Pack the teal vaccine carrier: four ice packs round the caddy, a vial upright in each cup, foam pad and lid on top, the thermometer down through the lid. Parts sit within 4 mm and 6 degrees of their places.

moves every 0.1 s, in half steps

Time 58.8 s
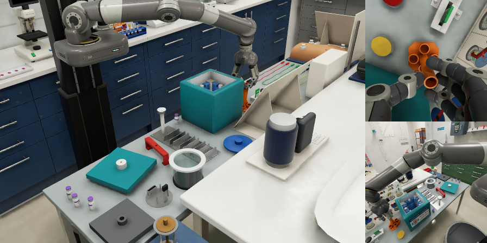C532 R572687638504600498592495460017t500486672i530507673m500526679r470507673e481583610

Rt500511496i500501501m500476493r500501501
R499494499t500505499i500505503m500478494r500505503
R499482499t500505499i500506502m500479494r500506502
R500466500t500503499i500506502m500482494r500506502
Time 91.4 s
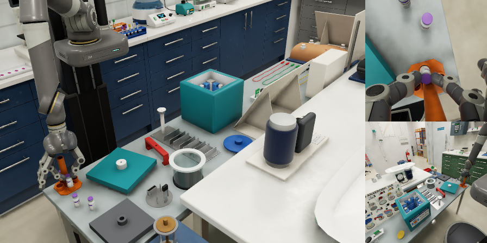C532 R383703491503598482410495456012t500481675i530595677m500516677r470595676e377542535

R500514500
R500512500
hold
hold
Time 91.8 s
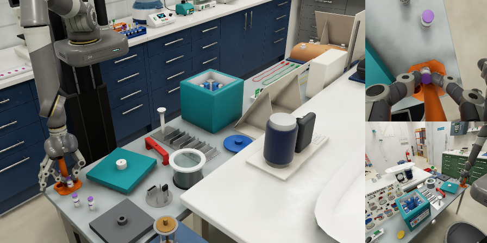C532 R383706491503598482410495456012t500481675i530595677m500516677r470595676e378544534

hold
hold
Rt500506498m500490497
R500498500t500501500m500499500
Rt500498500m500501500
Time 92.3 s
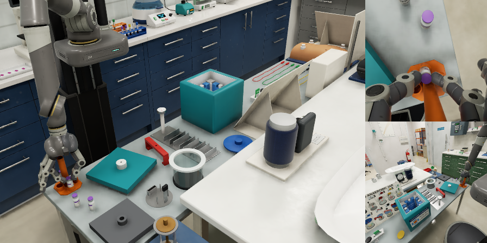C532 R383706491503598482410495456014t500481675i530595677m500518678r470595676e378544534

Rt500497500m500502500
Rt500496499m500503499
Rt500497500
Ri500502499m500503500r500502499
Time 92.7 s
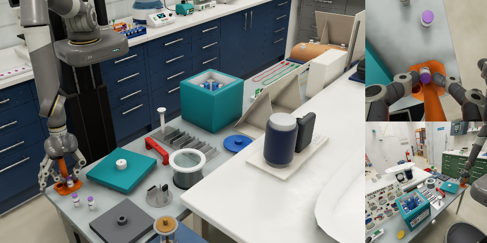C532 R383706491503598482410495456020t500477675i530595677m500521677r470595676e378544534

Rt500498500i500516492r500515492
R500492500t500495501i500520488m500505501r500517491
R500478500i500520487r500516490
R503464497i500512491r500515489
